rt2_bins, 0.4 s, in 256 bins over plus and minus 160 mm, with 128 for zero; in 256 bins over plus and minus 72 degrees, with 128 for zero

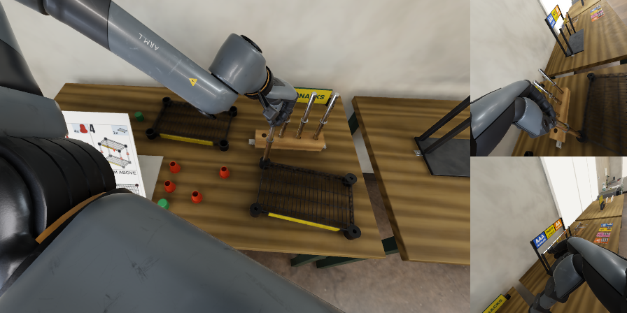R 466 -344 411, 59 61 -53, 72 -69 0, 96, tips 17 -13 122, 29 106 123, 6 107 125, -18 107 121. L 475 112 240, 2 -1 -100, -89 46 -2, 1, tips 18 -37 122, 24 -49 122, 6 -60 125, -13 -41 58. Base. Camera 110 34 643, 47 25 -85, 47 -88 0

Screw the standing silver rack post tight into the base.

0 128 128 128 128 128 128 0 128 128 128 128 128 128 128 128 128 128 128 128 127 128 128 129 128 92 255 128 128 128 128 128 128 128 128 128 128 127 127 128 128 128
